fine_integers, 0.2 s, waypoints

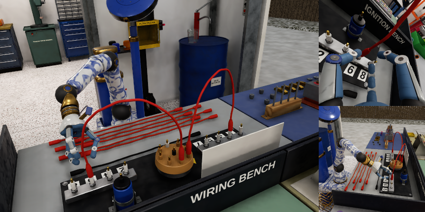R 613 -276 130, 86 -1 -51, 6 -99 13, 40, tips 0 -36 146, 21 12 146, -21 11 146. Base. Camera 1258 -283 592, -82 36 -45, 42 91 -4
61314,-27641,12962,26509,1781,15172,3965,0,-3590,14604,2062,1161,14629,-2107,1129,14576,0,0,0

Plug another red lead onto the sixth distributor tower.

59651,-27320,13765,26766,3365,13905,4123,0,-3224,14660,2269,1270,14646,-2289,1260,14591,14,4,5
